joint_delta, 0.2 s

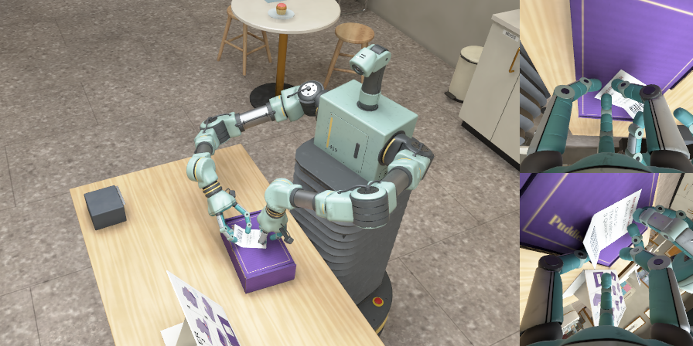R joints 64 36 -60 94 -101 81 111, 519 -45 911, -4 74 -67, -3 67 74, 45, tips 0 -30 147, 26 15 147, -26 15 146. L joints 107 19 -116 107 -93 64 84, 442 8 894, -3 -20 -98, 93 35 -10, 18, tips 0 17 147, 15 -9 146, -14 -8 147. Torso joints 317. Base. Camera 1201 770 2127, -51 -54 -67, -75 66 4

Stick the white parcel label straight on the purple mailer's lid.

R489513507529488484538500t500500500i500500500m500499500 L499500500499500500499502t500502501i500499500m500500500 B500500500
